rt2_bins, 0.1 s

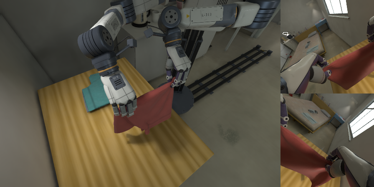R 733 -319 319, 2 2 -100, 70 72 3, 2, tips 11 45 121, 19 61 126, 2 64 126, -13 56 122, -28 57 109. L 589 -175 321, 16 -9 -98, -70 -71 -5, 0, tips 19 -45 121, 21 -63 127, 4 -58 125, -12 -49 119, -28 -55 110. Base. Camera 965 -236 706, -61 -10 -79, -18 98 1

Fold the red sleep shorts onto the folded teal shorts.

0 128 128 128 128 128 128 255 128 128 128 128 128 128 128 128 128 128 128 128 128 128 128 128 128 128 128 128 128 255 128 128 128 128 128 128 128 128 128 128 128 128 128 128 128 128 128 126
